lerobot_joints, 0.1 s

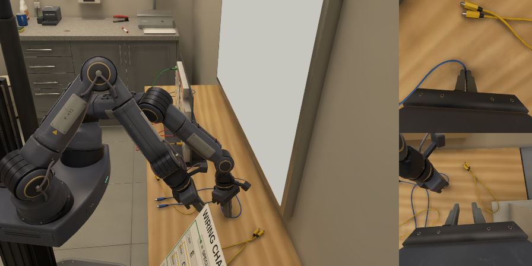R joints -54 61 -51 108 -82 -20 94, 536 -44 146, 50 17 -85, 32 -95 1, 30. L joints -27 81 -42 65 41 40 -47, 627 83 14, 16 -10 -98, -54 -84 0, 3. Torso joints 582. Base. Camera 595 -918 950, -8 86 -51, 99 11 4
{"right_j1.pos": -54.3, "right_j2.pos": 60.9, "right_j3.pos": -50.7, "right_j4.pos": 108.4, "right_j5.pos": -81.7, "right_j6.pos": -19.9, "right_j7.pos": 94.1, "right_grip.pos": 27, "left_j1.pos": -26.5, "left_j2.pos": 81.0, "left_j3.pos": -41.9, "left_j4.pos": 65.0, "left_j5.pos": 41.4, "left_j6.pos": 39.9, "left_j7.pos": -47.4, "left_grip.pos": 3, "t1.pos": 581.7, "forward.pos": 0.0, "left.pos": 0.0, "turn_left.pos": 0.0}

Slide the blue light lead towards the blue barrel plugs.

{"right_j1.pos": -54.3, "right_j2.pos": 60.8, "right_j3.pos": -50.7, "right_j4.pos": 108.5, "right_j5.pos": -81.5, "right_j6.pos": -19.9, "right_j7.pos": 94.0, "right_grip.pos": 27, "left_j1.pos": -27.6, "left_j2.pos": 80.4, "left_j3.pos": -43.2, "left_j4.pos": 65.5, "left_j5.pos": 42.1, "left_j6.pos": 40.9, "left_j7.pos": -47.4, "left_grip.pos": 0, "t1.pos": 581.9, "forward.pos": 0.1, "left.pos": -0.2, "turn_left.pos": 0.0}
